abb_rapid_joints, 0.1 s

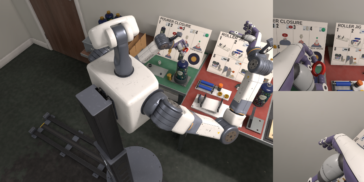R joints 45 27 -3 103 -101 57 -106, 616 -158 1392, 8 99 13, 100 -7 -6, 96, tips 15 -12 123, 21 106 124, 4 106 125, -13 107 122, -28 104 102. L joints 27 15 -22 118 8 -86 78, 600 110 1099, 38 -55 -75, -82 -57 0, 20, tips 18 -23 107, 17 -70 108, 6 -45 64, -10 -42 57, -21 -41 52. Torso joints 810. Base. Camera -272 -517 2012, 37 51 -78, 76 -65 -6
T_ROB_R: MoveAbsJ [44.8,27.2,-3.2,103.0,-100.7,57.1,-105.9], vmax, fine, tool0;
T_ROB_R: g_MoveTo 96.0;
T_ROB_R: Set_thumb [14.9,-12.0,123.1];
T_ROB_R: Set_index [21.1,105.6,124.2];
T_ROB_R: Set_middle [3.9,106.3,125.3];
T_ROB_R: Set_ring [-12.5,106.7,121.6];
T_ROB_R: Set_little [-28.1,104.4,102.2];
T_ROB_L: MoveAbsJ [27.0,15.0,-21.8,117.9,7.8,-86.0,77.9], vmax, fine, tool0;
T_ROB_L: g_MoveTo 19.6;
T_ROB_L: Set_thumb [17.6,-22.6,106.8];
T_ROB_L: Set_index [17.0,-69.8,107.6];
T_ROB_L: Set_middle [6.3,-44.6,64.4];
T_ROB_L: Set_ring [-9.8,-42.0,57.1];
T_ROB_L: Set_little [-21.4,-40.9,52.2];
Set_torso [809.5];
Set_base [0.0,0.0,0.0];

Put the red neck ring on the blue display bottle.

T_ROB_R: MoveAbsJ [44.8,27.2,-3.3,103.3,-101.0,57.0,-105.4], vmax, fine, tool0;
T_ROB_L: MoveAbsJ [26.9,15.1,-21.7,118.1,7.9,-86.0,77.9], vmax, fine, tool0;
T_ROB_L: g_MoveTo 4.6;
T_ROB_L: Set_thumb [17.9,-25.7,105.8];
T_ROB_L: Set_index [17.8,-65.3,106.6];
T_ROB_L: Set_middle [6.3,-44.6,64.3];
T_ROB_L: Set_ring [-9.9,-41.8,57.2];
T_ROB_L: Set_little [-20.7,-40.7,52.5];
Set_base [6.0,-19.7,2.3];
